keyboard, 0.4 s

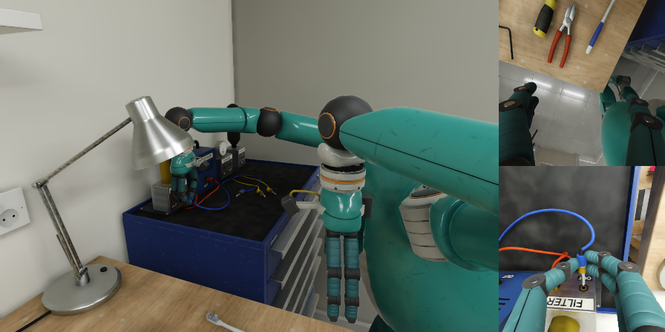R -187 359 848, 1 99 13, -42 12 -90, 7, tips 0 -12 144, 12 12 146, -12 13 146. L 126 305 406, 0 100 0, 13 0 99, 126, tips 0 75 145, 12 -74 147, -12 -74 147. Base. Camera 418, -1 30 95, 100 2 0

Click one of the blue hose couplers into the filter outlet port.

R> a19 w9 x7
